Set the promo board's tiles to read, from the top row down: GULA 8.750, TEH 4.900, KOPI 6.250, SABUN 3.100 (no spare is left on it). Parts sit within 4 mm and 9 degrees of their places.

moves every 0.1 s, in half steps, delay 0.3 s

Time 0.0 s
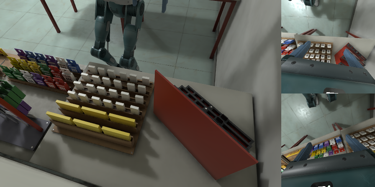C557 R404598447500600499590500457110e349555497 L502596407500600499590500457110e544549469

hold
R500494500 L500494500
R500480500e500482500 L500480500e500482500
R500464500e500464500 L500464500e500464500
R500452500e500454500 L500452500e500454500
R500450500e501454501 L500450500e499454501
R500454500e501456501 L500454500e499456501
R500466500e499462499 L500464500e500460500
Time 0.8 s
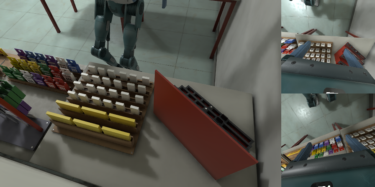C557 R403593447500600499590500457110e349551497 L502591407500600499590500457110e544545469

R500482500e496474499 L500482500e504474498
hold
hold
hold
hold
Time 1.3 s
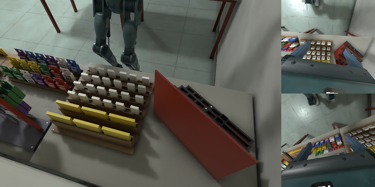C557 R403584447500600499590500457110e349541497 L502582407500600499590500457110e544535469

hold
B501502498
B503506495
B505510490
B507515486
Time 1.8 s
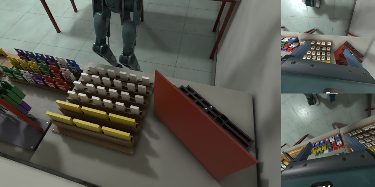C557 R403584447500600499590500457110e348541497 L502582407500600499590500457110e544535469

B510520482
B512524478
B514528474
B516531471
B517533469
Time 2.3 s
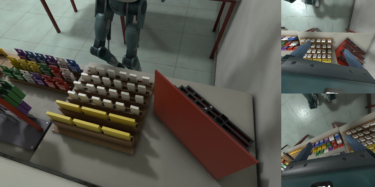C557 R404584443500600499588500452110e351540496 L500582398500600499588500453110e546535459

B518535467
B519536465
B520537464
B520538464
B519538465
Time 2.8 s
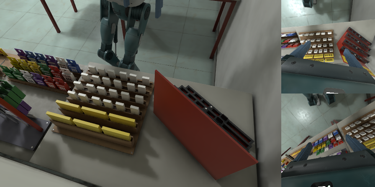C557 R404584432500600499582500443110e357540491 L495582377500600499582500443110e547535434

B519536466
B518534467
B517532469
B515530472
B513527475
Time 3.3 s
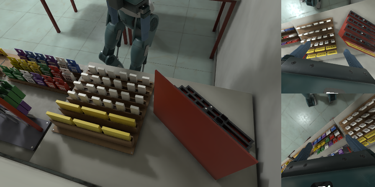C557 R403584420500600499574500433110e364540484 L485582353499600499574500433110e544535403

B511523478
B509519482
B507514487
B505510491
B503505495
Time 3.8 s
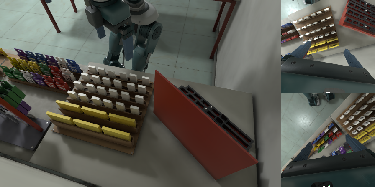C557 R401584411500600500567500426110e368540479 L477582337499600499567500426110e540535380

hold
hold
hold
hold
L500502500500502500460
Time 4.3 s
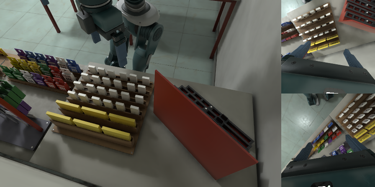C557 R400584409500600500565500424110e369540477 L474582333499600499566500425110e538535373

L503508506500508500460
L507516512500516500460
L513532524500526500460
L521548533500534500460
L525562543500538500460
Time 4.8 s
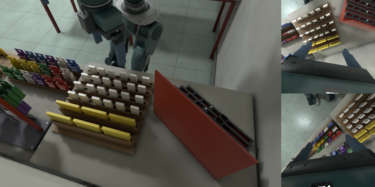C557 R400584409500600500565500424110e369540477 L474583334499600499563500422096e538535373

L528568546501538499460
L521556539501530499500
L515540528500522500500
L509532525500520500500e516516509
L511532524501518499500e516452526
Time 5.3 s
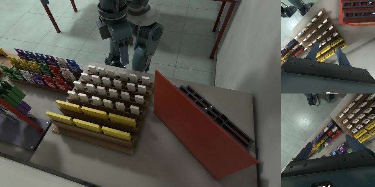C557 R400584409500600500565500424110e369540477 L480597344500600499536500407051e548551372

L519536526501518499500e522446535
L525552537501526501500e524466536
L528566546501534501500
L530572550500538500500
L530574550500538500500
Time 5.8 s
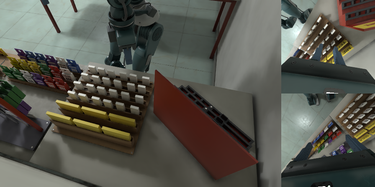C557 R400584409500600500565500424110e369541477 L484607351500600500518500402034e554553376

L528576549501538499500
L528576546501536499500
L525580543500530500500
L523582540500520500500
L518582533
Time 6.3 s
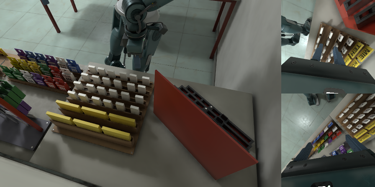C557 R400584409500600500565500424110e369540477 L491627363500600500483500401034e559546384

L515578525
L509568517
L506552508
L503534503500500500500
L501520501
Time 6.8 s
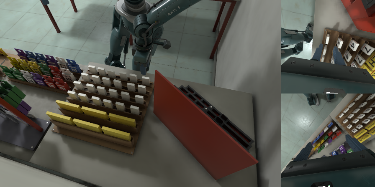C557 R400584409500600500565500424110e369540477 L496648372500600500471500404034e557549381

hold
hold
hold
hold
L500510497
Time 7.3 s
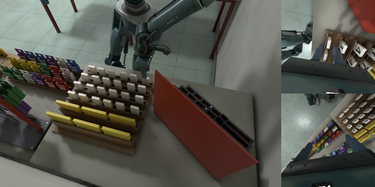C557 R400584409500600500565500424110e369540477 L497655373500600500472500404034e556554377

L498522496
L498534496
L500538497
L500532500
L500520500
hold
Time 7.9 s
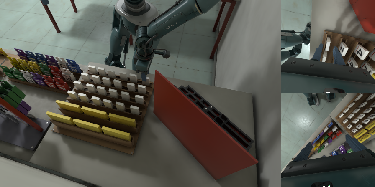C557 R400584409500600500565500424110e369540477 L497660372500600500472500404034e555557376

L500502500
hold
L500500500500500500466
hold
hold
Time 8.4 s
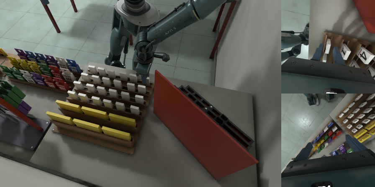C557 R400584409500600500565500424110e369540477 L496664372500600500472500404034e554561374

hold
hold
hold
hold
hold
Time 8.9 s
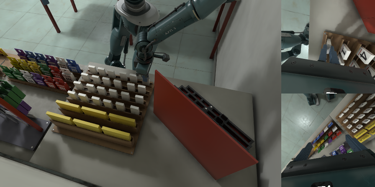C557 R400584409500600500565500424110e369540477 L497664372500600500472500404010e554561374

L500486500
L500466497
L503436494500502500500
L507414490499506501500
L513402477497516503500e519418556
L520404467495528506500
L526418461493534504500
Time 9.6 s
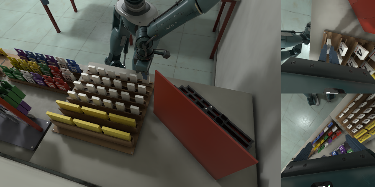C557 R400584409500600500565500424110e369540477 L497657371500600500471500404010e555555377

L528434458492538506500
L531444452492538506500
L534448449492538506500
L536448444493540504500
L542446438493538504500
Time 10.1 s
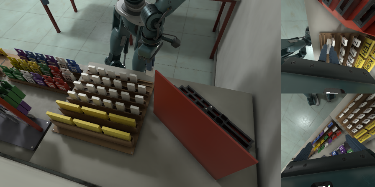C557 R400584409500600500565500424110e369540477 L502634363496600495449493414010e560536393

L546448431493530504500
L549454428494520503500
L540482436497510500500
L528512450
L513528468
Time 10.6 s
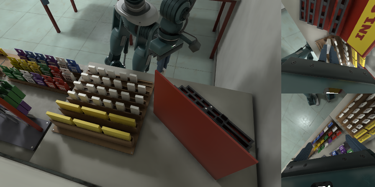C557 R400584409500600499565500424110e369540477 L513619348488599491425485435010e565535404

L502526486
L499516499
hold
hold
hold
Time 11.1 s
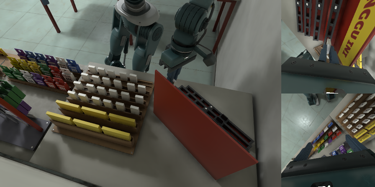C557 R400584409500600500565500424110e369540477 L519620336488599491422484439010e566540399

L500502500
L497506503
L497510503
L497512503
L499512501
L499510499
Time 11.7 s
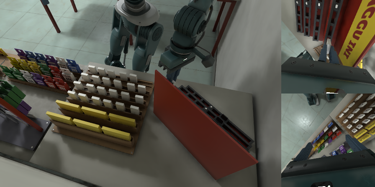C557 R400584409500600500565500424110e369540477 L518622337488599490422484439010e566540399

L499510499
L499512499
L500512500
L499512501
L499512501
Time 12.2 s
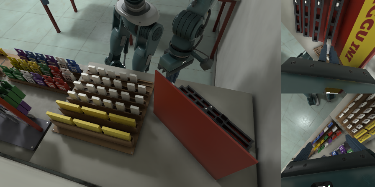C557 R400584409500600500565500424110e369540477 L518625337488599490422484439010e565540398

L499512501
L499512501
L500500500500500500500
hold
hold
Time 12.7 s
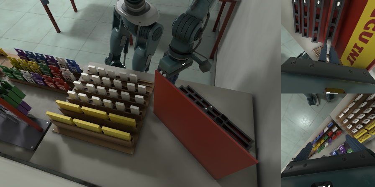C557 R400584409500600499565500424110e369540477 L518627337488599490422484439010e565541397

hold
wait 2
L500500500500500500510
L500500500500500500508
hold
hold
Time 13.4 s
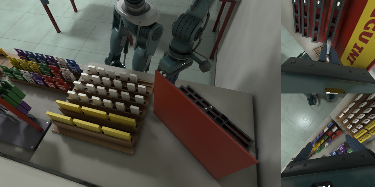C557 R400584409500600500565500424110e369540477 L518627337488599490422484439010e565541397

L499500499499500501500
L494500495495500509500
L491500492491500513500
L494500495492500509500
hold
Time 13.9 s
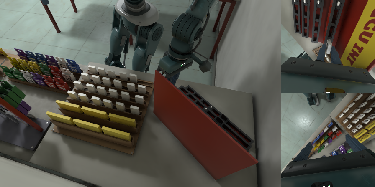C557 R400584409500600500565500424110e369540477 L518627337488599489422484439018e565541397

hold
hold
hold
L503486503500500500509
L504472507
L498466523
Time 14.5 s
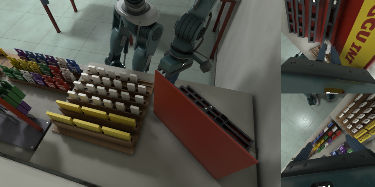C557 R400584409500600500565500424110e369540477 L517627335482597484424476440018e566542399

L486470541
L463488554503494500500
L441506557504486498507
L419520545508478494500
L409522530511470494500
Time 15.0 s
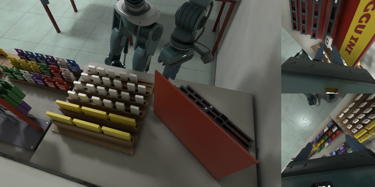C557 R400584409500600500565500424110e369540477 L516621340482597484424476440027e567539404

L409522516512466493500
L414518507512464493500
L417518504512464493500
L418518503510466493500
L428520501508472494500
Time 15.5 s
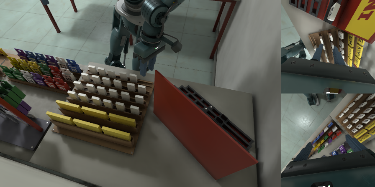C557 R400584409500600500565500424110e369540477 L496625350489599488437484424034e560539391

L441522499507476496500
L450522500506480497500
L446532502506482497500e438656475
L434554501506484497500
L432574502503490497500
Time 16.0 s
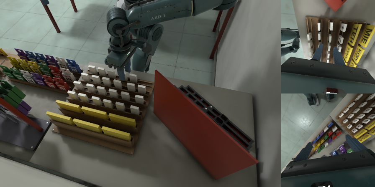C557 R400584409500600499565500424110e369540477 L476630351498600496460495408034e551570370

L453582503501496499500
L476572502
L493552502
L497530500
hold
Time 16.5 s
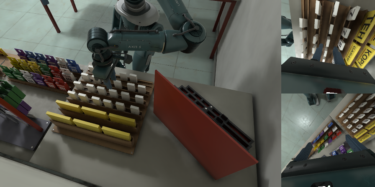C557 R400584409500600500565500424110e369540477 L462645351501600500472500404034e534601366

hold
hold
L501506501
L501514501
L501522501
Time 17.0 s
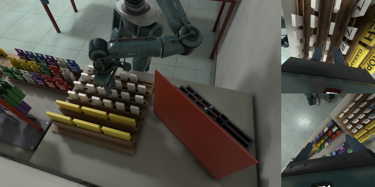C557 R400584409500600500565500424110e369540477 L461652351500600500471500404034e534604368

L501526501
L501522501
L500514500
hold
hold
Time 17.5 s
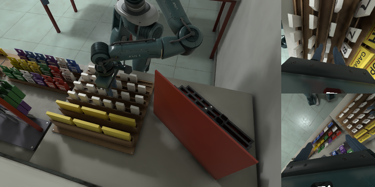C557 R400584409500600500565500424110e369540477 L461657351500600500471500404034e534605368

L500500500500500500466
hold
hold
hold
hold
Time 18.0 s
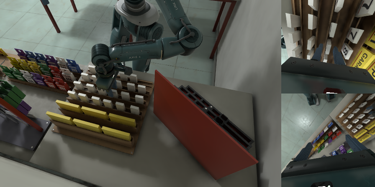C557 R400584409500600500565500424110e369540477 L461658351500600500471500404029e534606369

hold
hold
hold
L500486500
L501468499
L507440498
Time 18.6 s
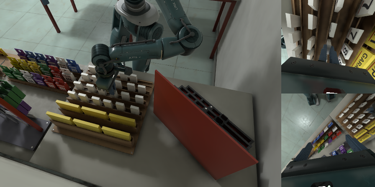C557 R400584409500600500565500424110e369540477 L461658351500600500471500404010e534606369

L517420499
L534408499500502500500
L549410497500506500500
L554428498499510501500
L551450498499512501500
